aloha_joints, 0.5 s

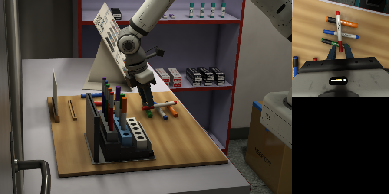R joints 32 46 99 -19 50 -33, 459 -313 61, -33 -9 -94, -27 96 0, 27. Torso joints 554. Base. Camera 865 1089 630, -26 -90 -36, -97 26 4
[0.555, 0.808, 1.730, -0.331, 0.875, -0.582, 0.24, 0.554, 0.000, 0.000, 0.000]

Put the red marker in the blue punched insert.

[0.554, 0.840, 1.725, -0.339, 0.849, -0.569, 0.00, 0.554, 0.000, 0.000, 0.000]
